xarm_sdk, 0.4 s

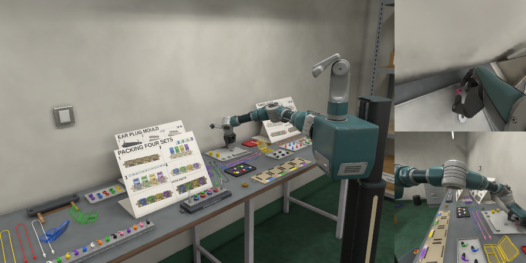R 395 -769 15, 1 0 -100, -26 -97 0, 14, tips 18 26 107, 17 67 107, 7 44 74, -10 40 66, -21 39 60. Base. Camera 617 1096 668, -1 -96 -27, -100 2 -5
arm.set_servo_cartesian([394.6, -769.2, 14.6, -179.7, -0.3, -14.8])
arm.set_gripper_position(125)
arm.move_thumb(17.5, 26.3, 106.8)
arm.move_index(17.5, 67.2, 107.5)
arm.move_middle(6.6, 43.7, 73.8)
arm.move_ring(-10.2, 40.1, 66.1)
arm.move_little(-21.0, 38.8, 59.6)
base.move(0.0, 0.0, 0.0)

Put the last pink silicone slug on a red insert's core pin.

arm.set_servo_cartesian([393.6, -769.1, 9.1, -179.8, -0.3, -14.8])
arm.set_gripper_position(127)
arm.move_thumb(17.5, 25.4, 106.8)
arm.move_index(17.6, 67.9, 107.5)
arm.move_middle(6.7, 43.7, 73.9)
arm.move_ring(-10.3, 39.9, 65.1)
arm.move_little(-21.0, 39.2, 59.3)
base.move(0.1, 0.1, 0.0)
